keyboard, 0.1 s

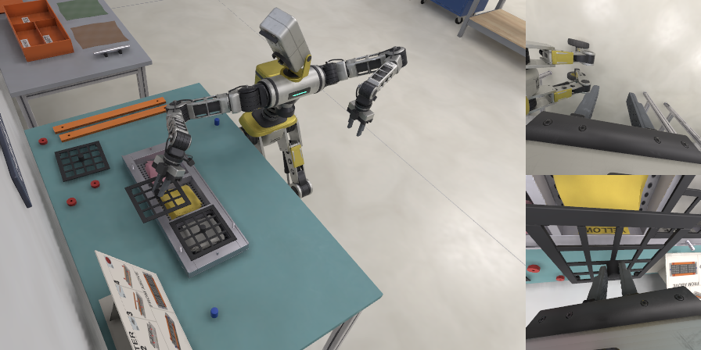R -271 1144 958, -37 81 -45, 77 0 -63, 21. L 513 1125 1365, 0 100 0, 55 0 -84, 50. Base. Camera 1267, 7 73 68, 100 -9 0

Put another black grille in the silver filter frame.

R> d11 f1 w9 x20
